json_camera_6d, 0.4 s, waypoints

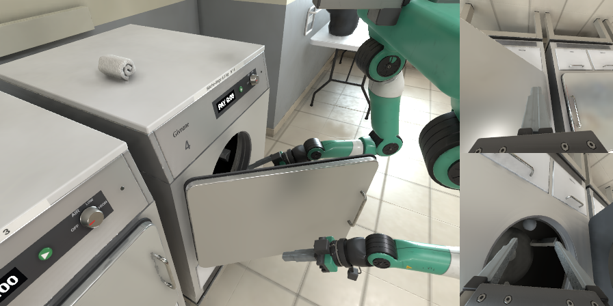R 83 84 1005, -86 40 32, 1 64 -77, 79. L 165 297 762, -77 28 58, -32 61 -73, 0. Base. Camera 1465, -2 -77 -64
{"right": {"position": [0.083, 0.084, 1.005], "rotation": [0.513, 0.658, 0.551, 0.008, 0.638, -0.770], "gripper": 0.079}, "left": {"position": [0.165, 0.297, 0.762], "rotation": [0.555, 0.743, 0.375, -0.322, 0.608, -0.726], "gripper": 0.000}, "base": [0.000, 0.000, 0.000]}

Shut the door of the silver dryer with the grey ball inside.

{"right": {"position": [0.114, 0.080, 1.004], "rotation": [0.487, 0.668, 0.563, 0.011, 0.639, -0.769], "gripper": 0.079}, "left": {"position": [0.165, 0.297, 0.762], "rotation": [0.554, 0.743, 0.375, -0.321, 0.607, -0.727], "gripper": 0.000}, "base": [0.000, 0.000, 0.000]}
